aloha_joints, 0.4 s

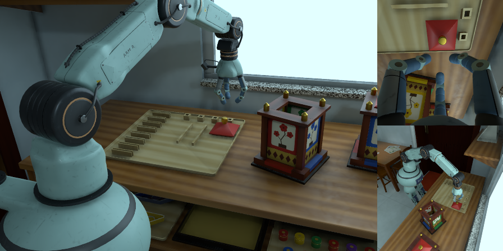R joints 14 57 56 1 63 17, 649 -164 148, 2 0 -100, 85 -53 1, 40, tips 0 -28 147, 24 14 147, -24 14 147. Torso joints 322. Base. Camera -532 -497 660, 82 35 -45, 36 -93 -6
[0.249, 0.994, 0.973, 0.026, 1.095, 0.295, 0.28, 0.000, -0.028, 0.147, 0.024, 0.014, 0.147, -0.024, 0.014, 0.147, 0.322, 0.000, 0.000, 0.000]

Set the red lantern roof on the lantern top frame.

[0.210, 1.077, 0.955, 0.020, 1.033, 0.316, 0.28, 0.000, -0.028, 0.147, 0.024, 0.014, 0.147, -0.024, 0.014, 0.147, 0.322, 0.000, 0.000, 0.000]
